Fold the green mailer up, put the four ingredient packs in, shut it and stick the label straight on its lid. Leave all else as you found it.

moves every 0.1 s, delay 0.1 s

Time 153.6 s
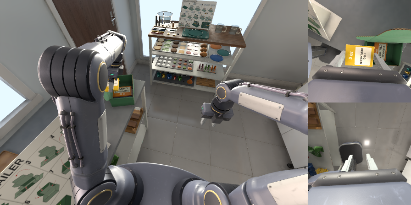C552 R561631322500600500599500485040e580533257 L443615372469595496489501599087e461536297 E508552

L509533542
L501535542
L496536542
L492536541
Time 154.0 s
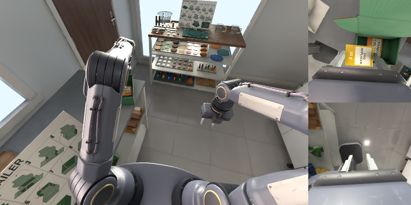C552 R561631322500600500599500485040e580533257 L446629389469595495487501599087e468549315 E508552

L490535540
L489530534
L489525528
L491519521
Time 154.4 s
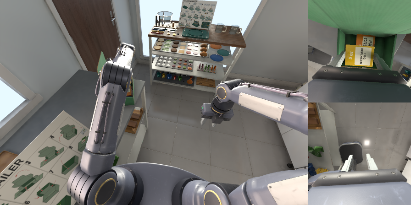C552 R561631322500600500599500485040e580533257 L443643405469595495487501599087e466567330 E508552

L494513514
L496506507
hold
hold
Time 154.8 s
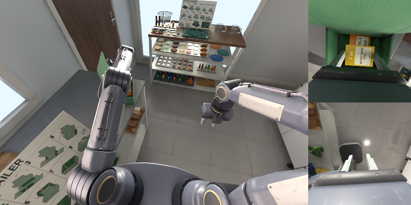C552 R561631322500600500599500485040e580533256 L441648411469595496487500599087e463576336 E508552

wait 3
L499499499
hold
L499499498
hold
hold
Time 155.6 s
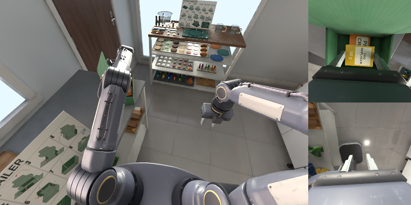C552 R561631322500600500599500485040e580533257 L441648410469595496487500599087e463576336 E508552

L496503498
L493509497
L493519497
L497527498
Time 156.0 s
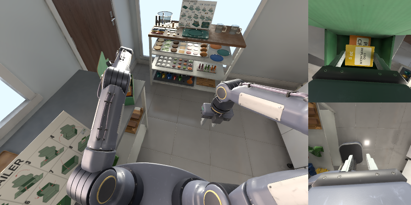C552 R561631322500600500599500485040e580533257 L439652410469595496487500599087e463577336 E508552

L499531498
L499527498
L497519498
L497512499
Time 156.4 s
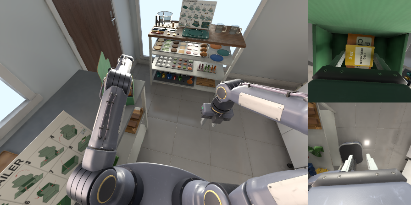C552 R561631322500600500599500485040e580533257 L438663410469595496487500599087e463581338 E508552

L498507499
L499505499
hold
L500500499
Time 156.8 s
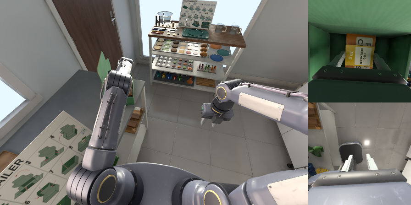C552 R561631322500600500599500485040e580533257 L437666410469595496487500599087e463582339 E508552

L500499499
hold
L500499499500500500511
hold
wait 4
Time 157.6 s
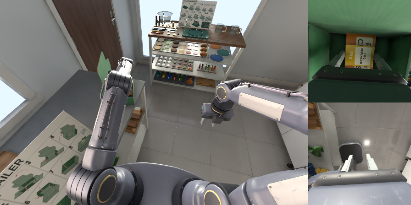C552 R561631322500600500599500485040e580533257 L437666410469595496487500599098e463583339 E508552

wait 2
L499497499
L499483499
L499468499
L500459498
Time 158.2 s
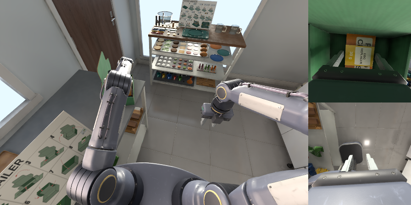C552 R561631322500600500599500485040e580533256 L437664410469595496487500599098e463582338 E508552

L501461495
L506463481500499500500
L512465465500498500500
L514466456500494500500
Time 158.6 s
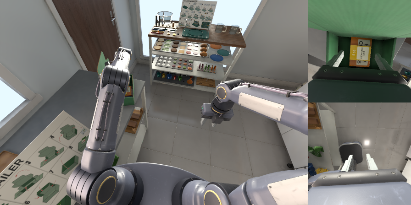C552 R561631322500600500599500485040e580533256 L438648407469595496487500599098e463571333 E508552

L512466453500491500500
L508466453500489499500e509463464
L506466453499488499500e505467464
L501465453499488500500
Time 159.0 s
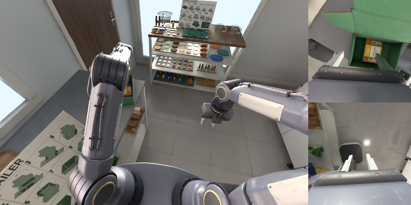C552 R561631322500600500599500485040e580533257 L444632386471595493474499597098e468549314 E508552

L496465454499488500500
L489465455500488500500
L481467458500489500500
L472470461499489500500
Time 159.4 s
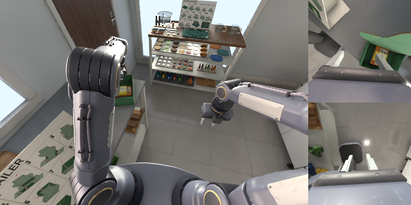C552 R561631322500600500599500485040e580533257 L442619370473596489460500592098e465539302 E508552

L463474465499488500500
L454479472500488500500
L449485477500488500500
L446493482500488500500
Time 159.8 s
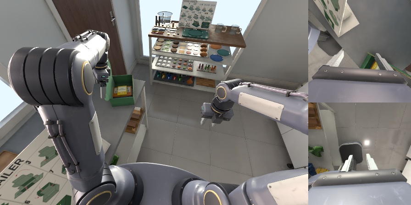C552 R561631322500600500599500485040e580533257 L428609356475596484446500584098e456532290 E508552

L446498486500489500500
L444504488500489500500
L445509489500489500500
L448514488500489500500
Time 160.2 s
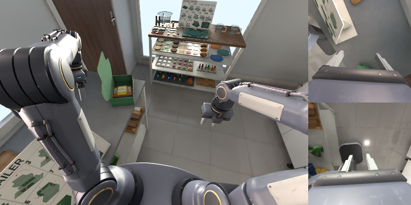C552 R561631322500600500599500485040e580533257 L403608349480596480431500572098e446533293 E508552

L449518487500489500500
L451522483500488500500
L454524481501489501500
L457524476501489501500
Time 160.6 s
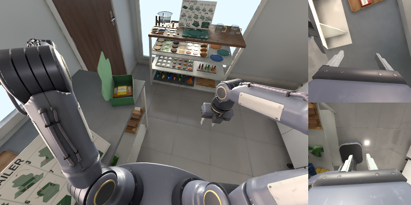C552 R561631322500600500599500485040e580533257 L384615344483596477421501562098e441537299 E508552

L459525472501489500500
L463525468500489500500
L464525465500489500500
L466524461501489500500
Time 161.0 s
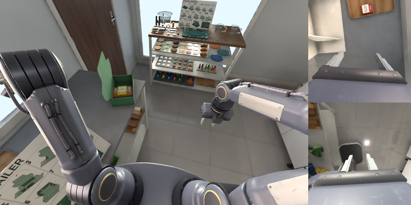C552 R561631322500600500599500485040e580533257 L365628331488596474411501546098e431543305 E508552

L469523461501489500500
L470523459501489501500
L471523459500490501500
L472522457500492500500
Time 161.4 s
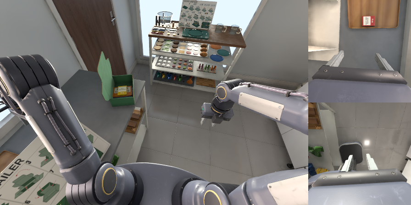C552 R561631322500600500599500485040e580533257 L353637317491596474406500533098e424546307 E508552

L472522456500495500500
L473522455
L474522456
L478520461
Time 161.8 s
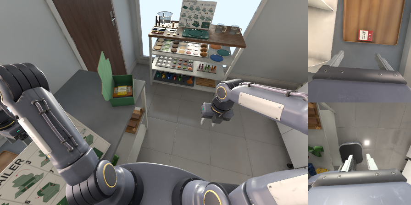C552 R561631322500600500599500485040e580533257 L340648297494596473403501525098e410553306 E508552

L482517467
L487512476
L491508483
L496504491
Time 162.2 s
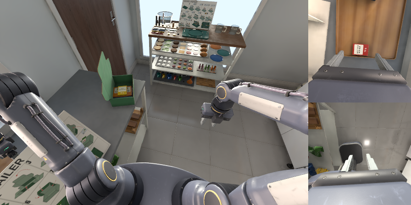C552 R561631322500600500599500485040e580533257 L333655285494596473403501525098e403558304 E508552

hold
hold
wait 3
L502499498
hold
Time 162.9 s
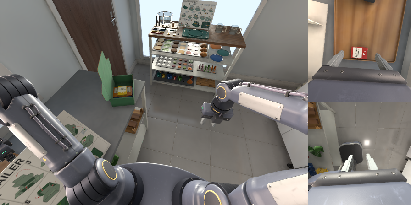C552 R561631322500600500599500485040e580533257 L332655284493596473403500525098e402558304 E508552

hold
hold
L501518501500499500484
L501535503
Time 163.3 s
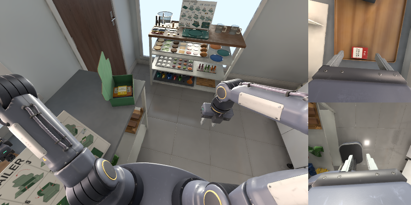C552 R561631322500600500599500485040e580533257 L332656284493596473403500525098e402558304 E508552

L501535502501499500500
L500523500
L501514499
L501510499
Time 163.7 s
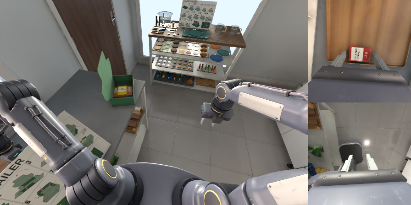C552 R561631322500600500599500485040e580533257 L332670284494596474403500524082e398566307 E508552

hold
L501501499
hold
L501499499
L500499499500500500497
hold
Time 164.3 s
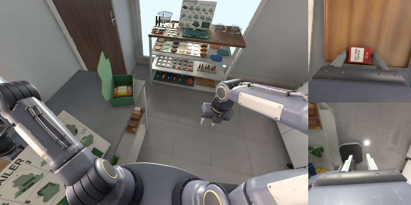C552 R561631322500600500599500485040e580533257 L332671285494596474403500524082e397567308 E508552

hold
hold
L501499499500500500497
hold
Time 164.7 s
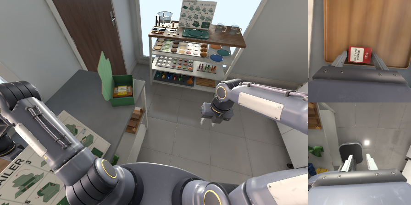C552 R561631322500600500599500485040e580533257 L332671285494596474403500524079e397567308 E508552

L501499499500500500497
hold
L501499499500500500497
hold
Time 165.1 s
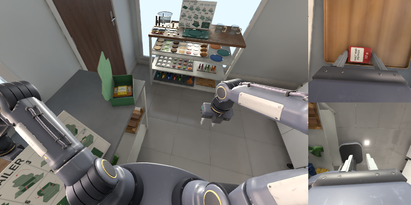C552 R561631322500600500599500485040e580533257 L332671285494596473403500524070e397567308 E508552

L501499499500500501497
hold
hold
hold
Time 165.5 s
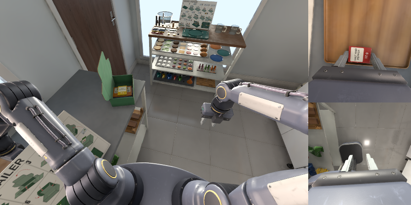C552 R561631322500600500599500485040e580533257 L332671285493596473403500524069e398567308 E508552

L500494499500500500497
L500488499
L501483499
L503481501
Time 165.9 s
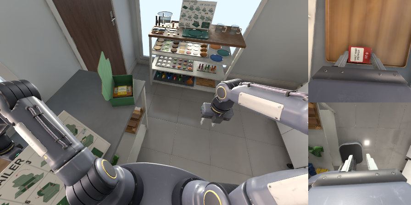C552 R561631322500600500599500485040e580533257 L332668285493596473403500524068e398566307 E508552

L512477515
L523473530500501500500
L529471539500505500500
L530471539500509500500
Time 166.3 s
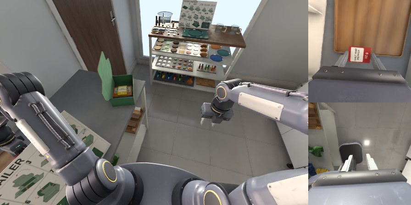C552 R561631322500600500599500485040e580533257 L338659293493596473403500526068e405559308 E508552

L529472538500511500500
L529471538500511499500
L530471538500511499500
L531471538500512500500
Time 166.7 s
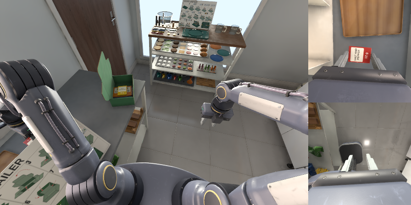C552 R561631322500600500599500485040e580533257 L350647310489596475408500540068e419549307 E508552

L532471537500512500500
L532471536500511500500
L532471535500511500500
L534471534500511499500
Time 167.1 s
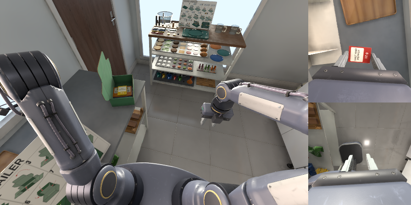C552 R561631322500600500599500485040e580533257 L363635326484596477417500555068e430542303 E508552

L535471531500511499500
L538471531500512500500
L539472527500511500500
L541472525500511500500
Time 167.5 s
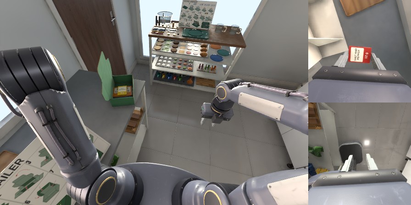C552 R561631322500600500599500485040e580533257 L378623339481596480427500568068e438537299 E508552

L544472522500511500500
L545474519500511499500
L548476517500511499500
L549479515500511500500
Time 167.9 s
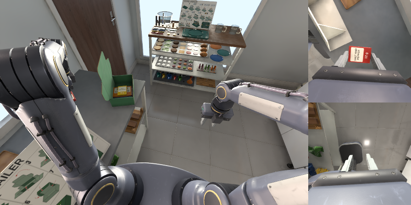C552 R561631322500600500599500485040e580533257 L399611350478596484440500580068e445533291 E508552

L552483515500511500500
L553487516500512500500
L551493518500512500500
L550499522500511499500
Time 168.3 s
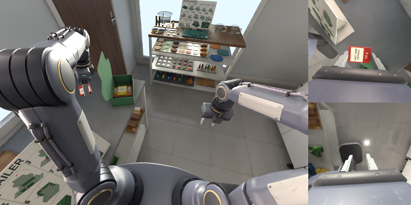C552 R561631322500600500599500485040e580533257 L418605356475596487453499588068e450532289 E508552

L546506527500511499500
L542513533500511500500
L533521537500511500500
L525527540500511499500
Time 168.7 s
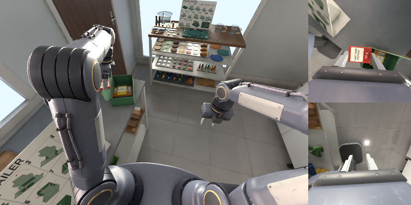C552 R561631322500600500599500485040e580533257 L438610370474596491470500595068e461537299 E508552

L517532541500512499500
L510535541501511500500
L505537542501508500500
L501538541501505500500
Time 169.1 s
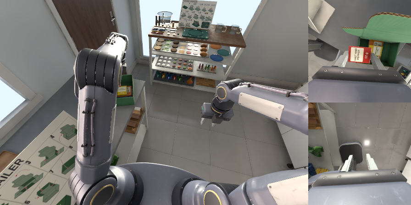C552 R561631322500600500599500485040e580533257 L443623386473596495483501599068e465545311 E508552

L498539540
L495538538
L493534534
L493529528
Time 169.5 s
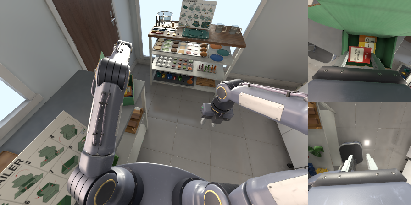C552 R561631322500600500599500485040e580533257 L443639402473596495486501599068e466561327 E508552

L494520520
L496514513
L498507507
hold
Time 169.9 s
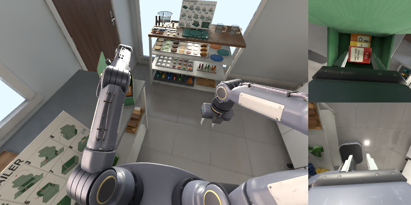C552 R561631322500600500599500485040e580533256 L441648410473596496486500599068e463576336 E508552

hold
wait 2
L499499499
L498499499
hold
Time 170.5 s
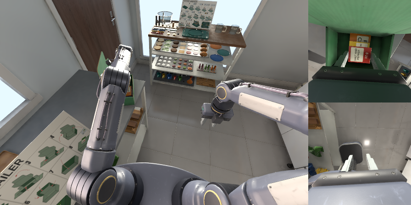C552 R561631322500600500599500485040e580533257 L441648411473596496486500599068e463576336 E508552

hold
hold
L497504498
L495511497
L496523497
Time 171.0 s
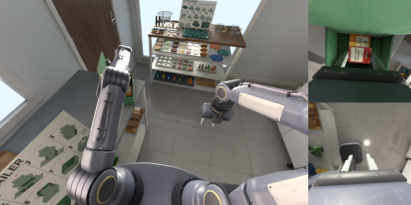C552 R561631322500600500599500485040e580533257 L440649410473596496486500599068e462576336 E508552

L498531498
L498529498
L496520498
L497513498
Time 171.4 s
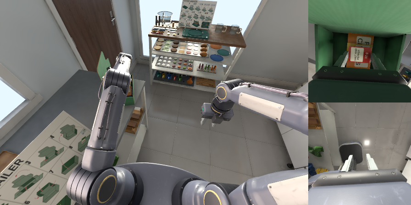C552 R561631322500600500599500485040e580533256 L438660410473596496486500599068e463579337 E508552

L498508499
hold
L500500499
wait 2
R500499499500500500514 L500500499500501500512
hold
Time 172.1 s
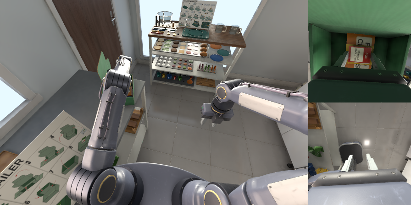C552 R561631322500600500599500485040e580533257 L438663410473596496486500599068e462581338 E508552

hold
hold
hold
hold
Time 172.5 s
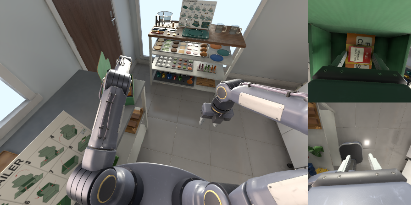C552 R561631322500600500599500485054e580533257 L438664410473596496487500599080e462581338 E508552

R501500502499503502500
R503500507496508505500
R505500511494512508500 L500487498
R506499512494513509500 L500467498500500499500
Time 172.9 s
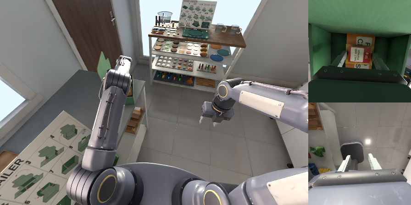C552 R562631323497600498598503480054e580533259 L438663410473596496487500599080e462581338 E508552

R506499512494513509500 L503453491500500496500
R506499512493513508500 L508455479500501491500
R506499512493513508500 L513462468500502486500
R505498513494513509500 L516465462499503483500
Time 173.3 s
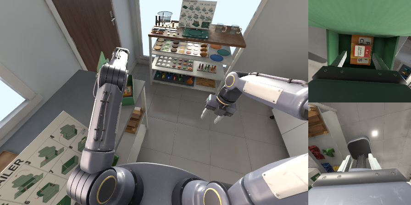C552 R565631330481598489590512459054e582536268 L440646404481598497488501599080e459564329 E508552

R505498513494513509500 L517467459499503481500e483458467
R505499513494513508500 L517468459499503481500e481462466
R506499513494513508500 L517468459499502481500
R506498513494513509500 L517467458499502481500
